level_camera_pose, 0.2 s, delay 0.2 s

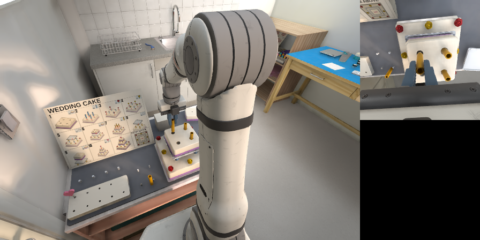R -34 496 512, 0 100 0, 92 0 38, 15. Base. Camera 744, 0 69 72, 100 0 0
R491624378500600500592500538015 B500500500

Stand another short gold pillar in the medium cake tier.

R491626378500600500592500538009
